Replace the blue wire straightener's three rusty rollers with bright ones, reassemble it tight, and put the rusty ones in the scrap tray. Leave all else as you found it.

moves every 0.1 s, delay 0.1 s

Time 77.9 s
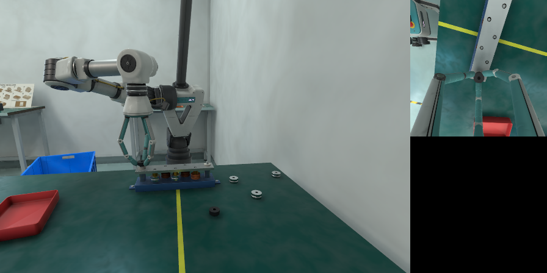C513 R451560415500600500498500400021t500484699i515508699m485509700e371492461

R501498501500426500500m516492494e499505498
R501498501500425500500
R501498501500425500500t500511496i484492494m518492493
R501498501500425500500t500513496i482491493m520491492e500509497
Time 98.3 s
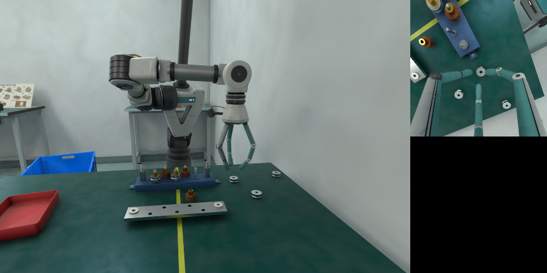C513 R525567423499600500576501564038t500475699i522513700m478513699e435491445

hold
hold
hold
hold
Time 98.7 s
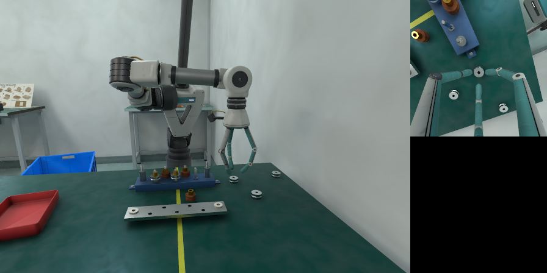C513 R525570424500600500574500568038t500475699i522513700m478513699e435492444

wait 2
R500508502
R499518503
R499523503
R500521502
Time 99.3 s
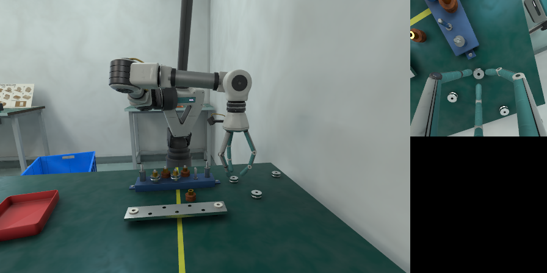C513 R525574424500600500574500568038t500475699i522513700m478513699e435494444

R501513501
hold
hold
Rt500503500i498498500m502499500
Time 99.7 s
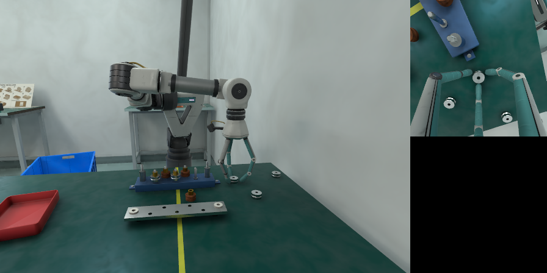C513 R525578424500600500574500568038t500475699i522513700m478513699e435497443

R500499502t500505500i496497500m503498500
Ri496498500m503498500
Rt500505500i495498500m503498500
Rt500501500i495498500m503498500
Rt500499500i495497500m503498501
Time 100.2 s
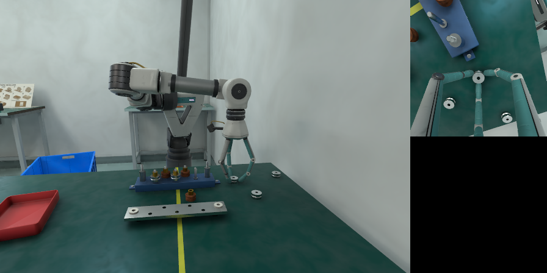C513 R525578424500600500574500568030t500479700i518510700m481511699e435497443

Ri500500499m499500501
Rt500506499i495497498m504498499
Rt500511497i489494496m510495496
Rt500513496i485491494m514492494
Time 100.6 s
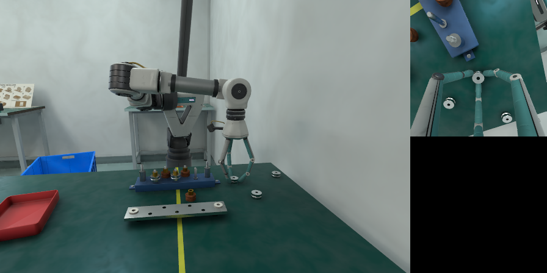C513 R525578424500600500574500568028t500479700i516510700m482510700e435497443

Rt500507498i490493497m509494497
hold
Rm509495497
Rt500507498
